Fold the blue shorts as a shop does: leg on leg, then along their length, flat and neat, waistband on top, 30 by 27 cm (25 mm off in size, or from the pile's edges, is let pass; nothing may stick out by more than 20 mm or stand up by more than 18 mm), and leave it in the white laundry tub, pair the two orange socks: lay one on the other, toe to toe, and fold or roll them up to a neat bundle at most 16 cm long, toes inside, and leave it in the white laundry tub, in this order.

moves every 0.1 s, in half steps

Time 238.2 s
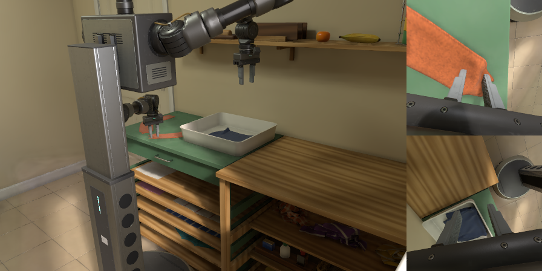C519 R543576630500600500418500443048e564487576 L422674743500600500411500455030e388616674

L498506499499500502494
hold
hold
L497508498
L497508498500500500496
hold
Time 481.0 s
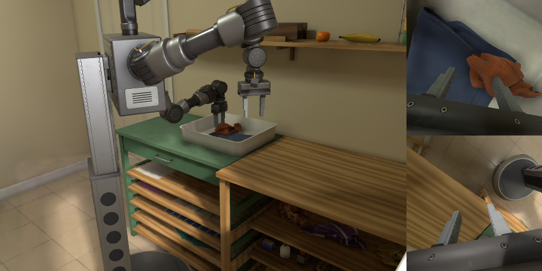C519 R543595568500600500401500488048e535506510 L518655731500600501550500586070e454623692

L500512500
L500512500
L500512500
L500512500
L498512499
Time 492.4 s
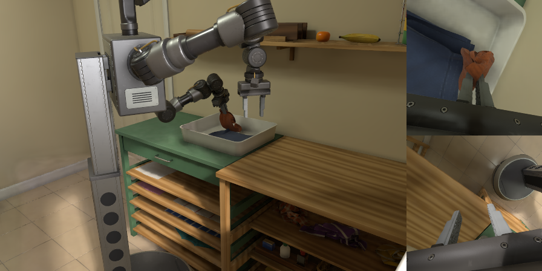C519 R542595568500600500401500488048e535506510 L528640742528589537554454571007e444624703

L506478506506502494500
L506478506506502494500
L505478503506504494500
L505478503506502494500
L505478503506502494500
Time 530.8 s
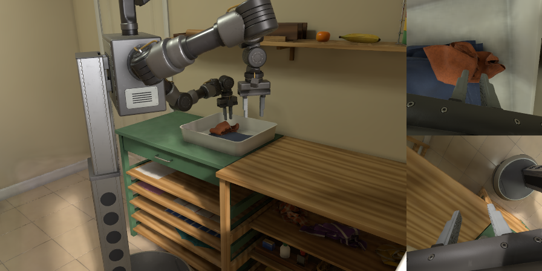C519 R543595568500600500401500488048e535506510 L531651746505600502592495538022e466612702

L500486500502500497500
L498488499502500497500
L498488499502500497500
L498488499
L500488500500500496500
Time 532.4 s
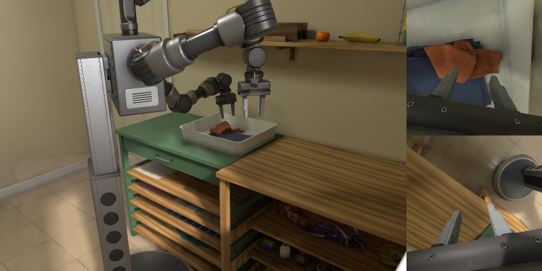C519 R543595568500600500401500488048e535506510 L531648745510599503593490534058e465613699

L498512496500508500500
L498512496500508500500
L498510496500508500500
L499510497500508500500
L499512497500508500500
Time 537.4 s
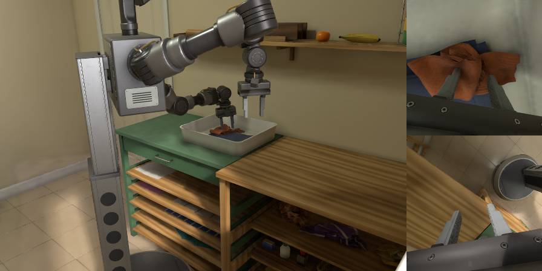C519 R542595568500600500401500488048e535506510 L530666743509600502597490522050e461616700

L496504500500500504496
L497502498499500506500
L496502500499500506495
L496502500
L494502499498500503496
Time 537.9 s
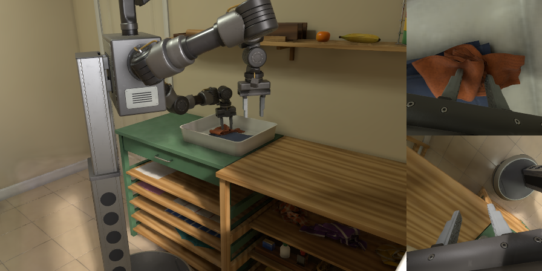C519 R543595568500600500401500488048e535506510 L529666743505600501597495522041e462615701

L494502499
L496502500500500500496
L496502500
L494502499500500500495
L494502499
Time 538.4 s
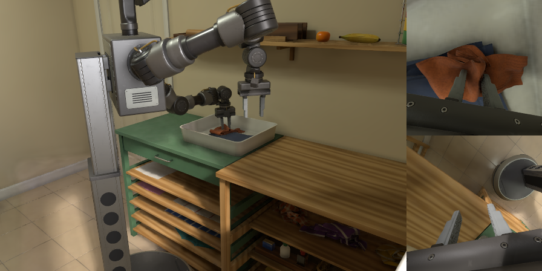C519 R542595568500600500401500488048e535506510 L527666743504600501597496522028e461616701

L494502499500500500496
hold
L494502499500500500495
L494502499
L494502499500500500496
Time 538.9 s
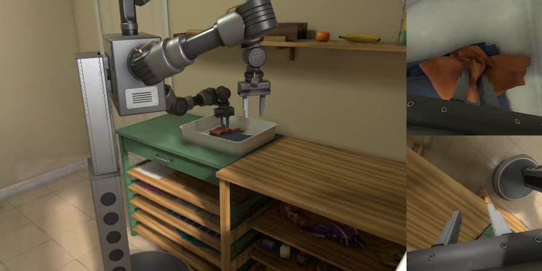C519 R542595568500600500401500488048e535506510 L526666742504600501598496522019e460617700

L496500500
L494500499500500500492
L494500499500500500492
L494502499500500500495
L496502500500500500495
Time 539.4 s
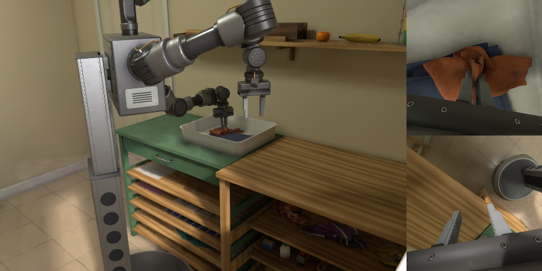C519 R542595568500600500401500488048e535506510 L525666742504600501598496522008e459618699

hold
hold
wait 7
L498498499
L498494499500500500500
L498492499501500498500
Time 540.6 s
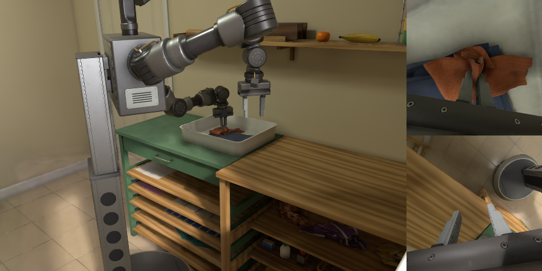C519 R543595568500600500401500488048e535506510 L524666742504600501597496522008e459618699

L497490501500500496500
L497490501
L497488501500498496500
L498486499
L498484499502498497500
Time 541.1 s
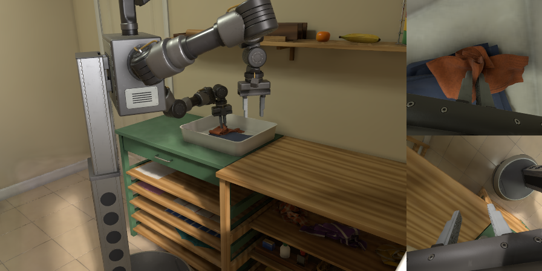C519 R543595568500600500401500488048e535506510 L524663742508600502597492523008e458619697

L498484499500498496500
L498484499501498494500
L496484500
L496484500502500497500
L497486501500500496500
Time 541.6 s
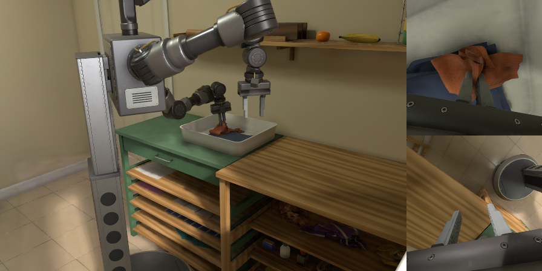C519 R543595568500600500401500488048e535506510 L523659742511599503597489523008e458620694

L498486499500498496500
L498486499500498496500
L498486499500498496500
L498488499
L498488499502498497500
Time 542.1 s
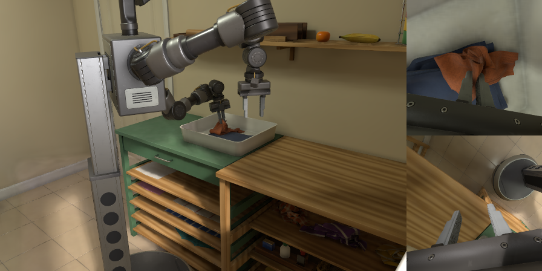C519 R543595568500600500401500488048e535506510 L523656742515599503596485524008e458621692

L498490499502500497500
L498492499
L500494500499500497500
hold
hold
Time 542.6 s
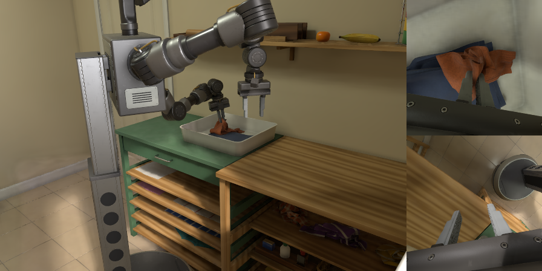C519 R543595568500600500401500488048e535506510 L523654742517598504595482524008e458621691

hold
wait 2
L496496500
L494494499501498498500
L493490496502498497500
L493490496501496494500
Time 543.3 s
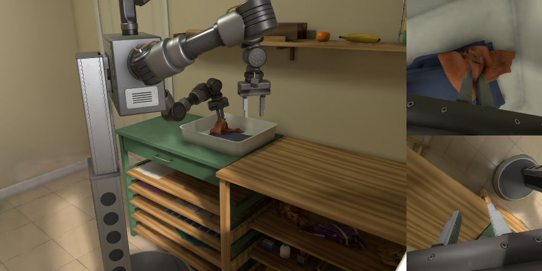C519 R543595568500600500401500488048e535506510 L522652741519598505595480525008e457622690

L492488497
L490488496500496496500
L490486496501496494500
L490488494501496494500
L490486494503496495500
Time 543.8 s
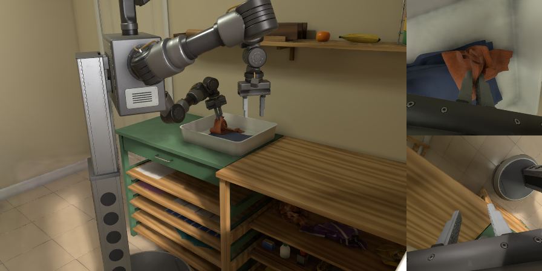C519 R543595568500600500401500488048e535506510 L519649740523597507593476528008e457623686

L489484495503496495500e488510485
L489484495503496492500e489508484
L489486495503498492500e493508481
L488484493503496492500e496506481
L487484494501496494500e496506481
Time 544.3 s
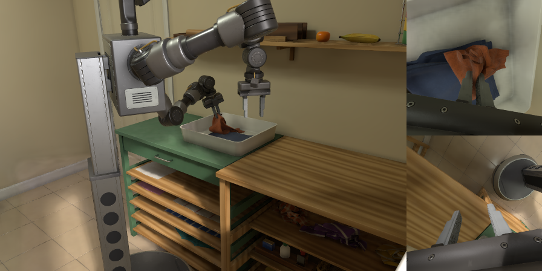C519 R543595568500600500401500488048e535507510 L517645739529595510590469530008e454625682

L487484494503496492500
L487484494503498492500
L487484494503498492500
L487484494501498494500
L488486493501496494500
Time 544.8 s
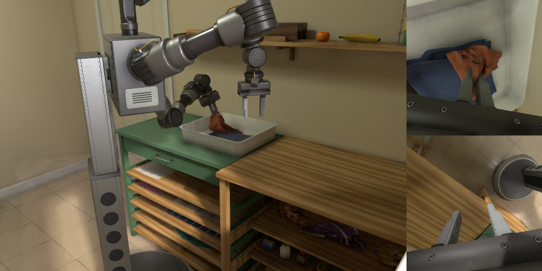C519 R542595568500600500401500488048e535506510 L514642738534593512588464531008e454626677

L488486493503496492500
L487488494503498492500
L487488494501498494500
L487488494503498495500
L490488494503498495500
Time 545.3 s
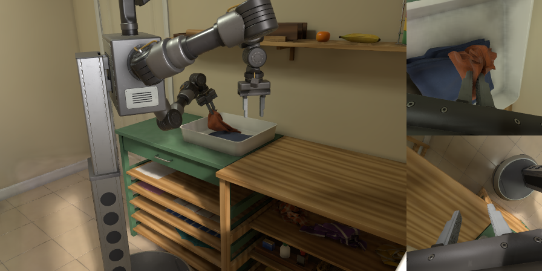C519 R543595568500600500401500488048e535506510 L510639736539591515585458532008e453627672

L490490494501498494500
L492490495501498494500
L493492496
L493492496502498497500
hold
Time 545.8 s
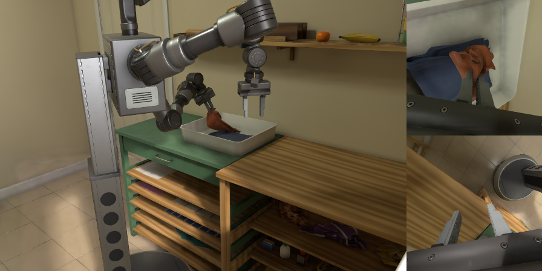C519 R543595568500600500401500488048e535506510 L508637735542589517583455533008e453627668

hold
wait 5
L500504500
L500508500499500502500
L500512500498500503500
L500512500498500503500
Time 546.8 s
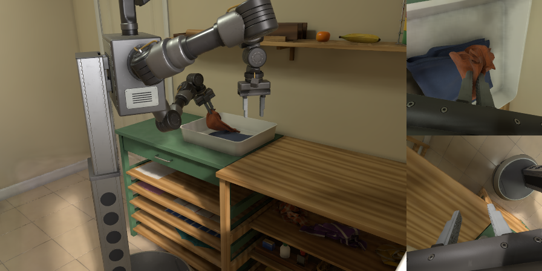C519 R543595568500600500401500488048e535506510 L508638735541590516583456533008e452628669

L501514498498500503500
L503512499498500503500
L503512499498502503500
L503514499498502503500
L503514499500500504500
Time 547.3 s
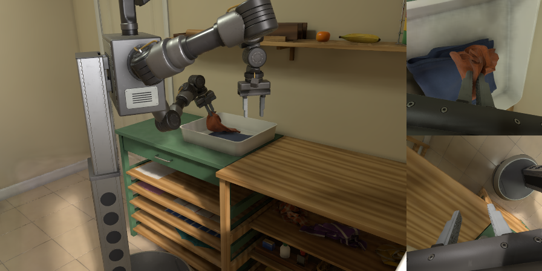C519 R543595568500600500401500488048e535506510 L509641734538591514585459533008e451628670

L503514499499500506500
L503514499497500505500
L504514500497500505500
L504514500499500506500
L504514500499502506500
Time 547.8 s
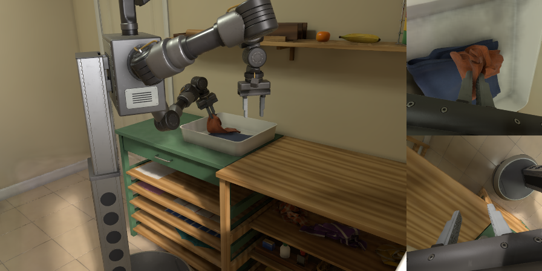C519 R543595568500600500401500488048e535506510 L510645734533593513587464533008e450628673

L504514500497502505500
L507514500496502507500
L508514503497502508500
L510516504497502508500
L510514504497502508500
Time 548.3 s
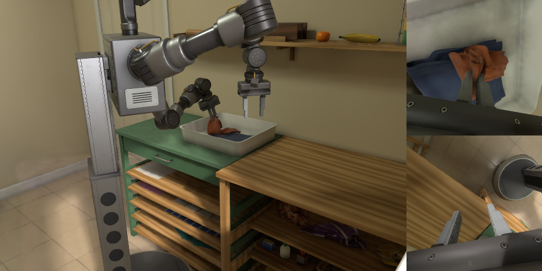C519 R543595568500600500401500488048e535506510 L512649735528596510590470532008e450628677

L512512503496502510500
L511510505496502510500
L513510506497502508500
L513508506497502508500
L515506507497504508500
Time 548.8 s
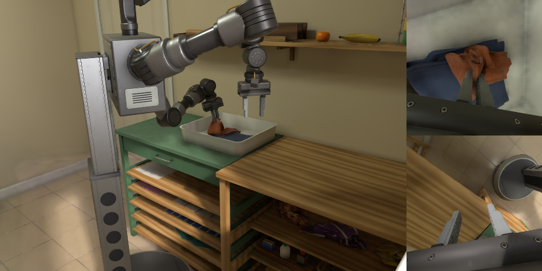C519 R543595568500600500401500488048e535506510 L514651736521597507592477531008e452626683

L515504507497504508500
L516504508497502508500
L516504508497502508500
L518502509497502508500
L519502507496502507500
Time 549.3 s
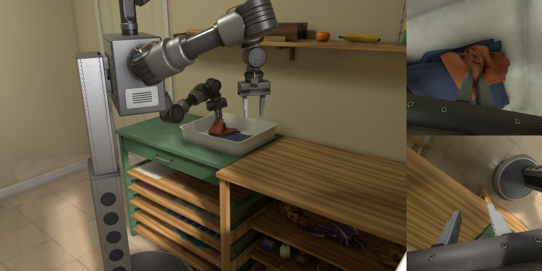C519 R543595568500600500401500488048e535506510 L519653738514599505595485529008e456623688

L516504508499500506500
L516504508499500506500
L514504508499502506500
L515504507497502508500
L513506506497502508500
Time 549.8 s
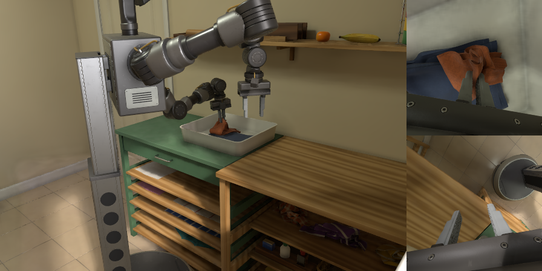C519 R542595568500600500401500488048e535506510 L523654740509600503596491528008e459620693

L513506506499500506500
L513506506499500506500
L513508506499500506500
L512508507499502506500
L510508506497502505500
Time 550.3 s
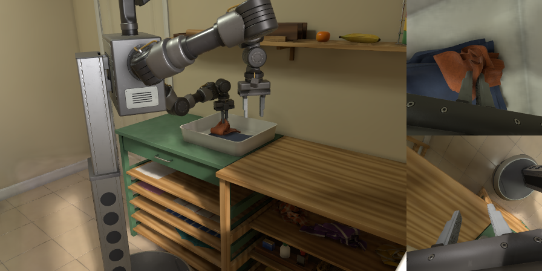C519 R542595568500600500401500488048e535506510 L526656741503600501596496528008e463616698

L511510505497500505500
L511510505500500504500
L510510504500500504500
L508508505500500504500
L510508504499500506500
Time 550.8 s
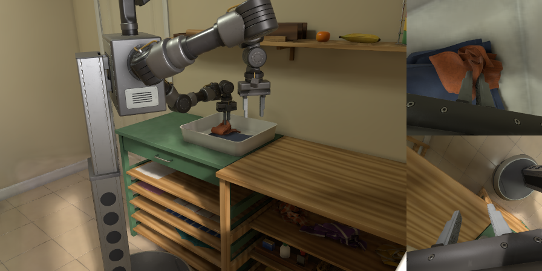C519 R543595568500600500401500488048e535506510 L529658742499600500596501527008e465613701

L510508504
L508510503498502503500
L507508504498502503500
L505508503
L503504502501500503500
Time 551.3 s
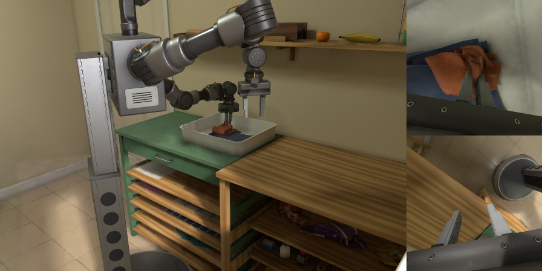C519 R543595568500600500401500488048e535506510 L531660743496600499596504526008e467610704

hold
hold
hold
L500500500500500500510
L503500499499500502511
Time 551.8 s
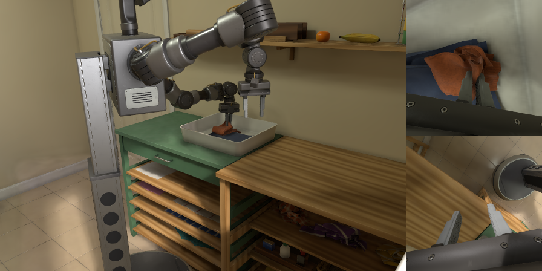C519 R542595568500600500401500488048e535506510 L531661743496600499596505527017e468609704

L504500500
L506500501
L503500502
L502500501
L502500501
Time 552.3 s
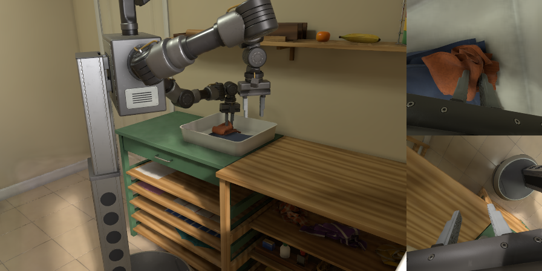C519 R543595568500600500401500488048e535506510 L532661744495600499596505527019e469608705

hold
L500498500499500497500
L500496500500500496500
L498496499500500496500
L498494499503500495500
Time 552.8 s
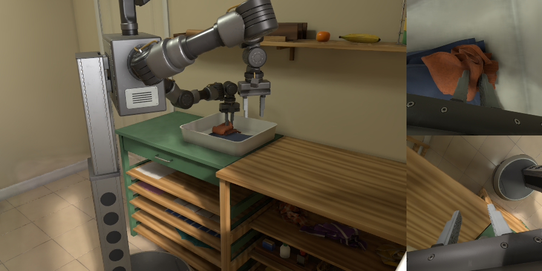C519 R543595568500600500401500488048e535506510 L532660744497600499596503527019e468609705

L500494500501500494500
L500494500501500494500
L500494500501500494500
L500494500501500494500
L500494500
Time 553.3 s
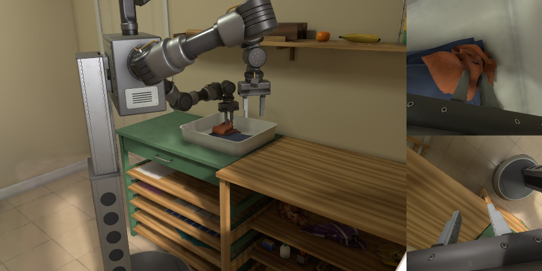C519 R543595568500600500401500488048e535506510 L532659744502600500596498527019e466611703

L500496500502500497500
hold
hold
hold
L502500501500500500504
L504498500500500500509
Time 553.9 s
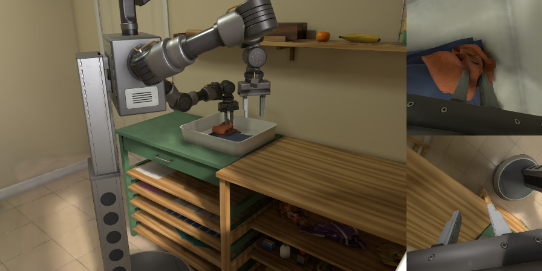C519 R543595568500600500401500488048e535506510 L532658744504600501596496527019e466612702

L504498500
L504498500
L503496502
hold
L500496500
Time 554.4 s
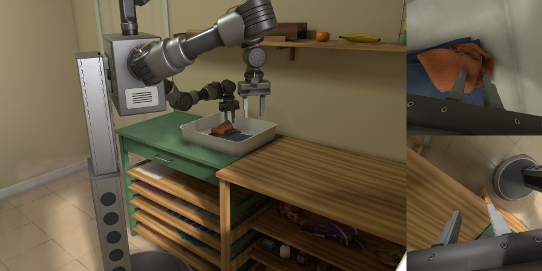C519 R543595568500600500401500488048e535506510 L533658744504600501596496527028e467611703

L500496500
hold
L500498500
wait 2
L500498500498500499512
L499496502499498497500
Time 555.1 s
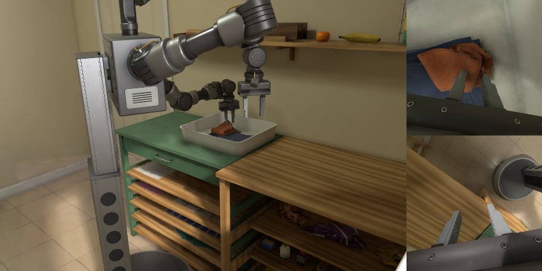C519 R543595568500600500401500488048e535506510 L533657744504600501596496527028e467611703

L501494503
L498494503502496497500
L500492504502496497500
L499492506500494496500
L499492506500494496500
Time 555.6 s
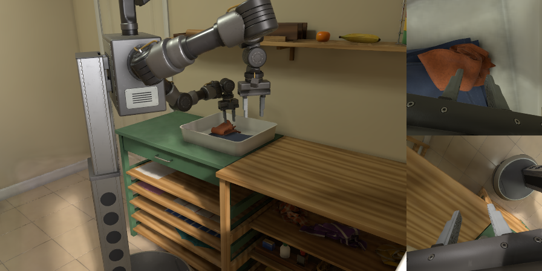C519 R543595568500600500401500488048e535506510 L533655745507600502595493530040e466612702

L497496505501494494500
L496498507503494495500
L495500508502494497500
L493500512502492497500
L493500512500492496500
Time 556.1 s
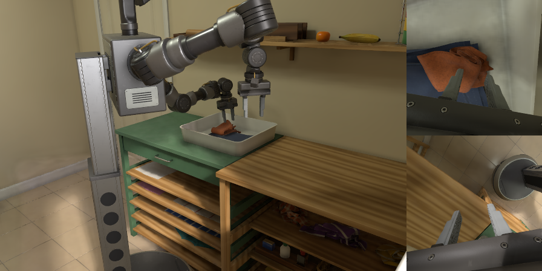C519 R543595568500600500401500488048e535506510 L532655747510599504593489535040e464613702

L493500512500494496500
L494502510501494498500
L493502507501492498500
L494502506501492498500
L498502503501494498500
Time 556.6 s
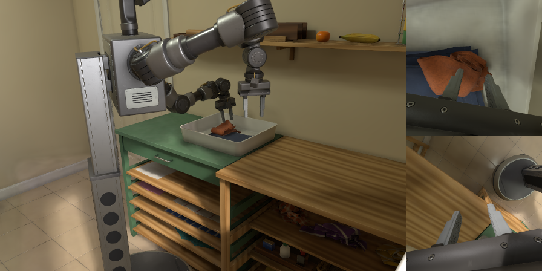C519 R543595568500600500401500488048e535506510 L531655749513599505590486541040e462615702

L499504502501496498500
L499506502
L500508500
L500510500
L500512500
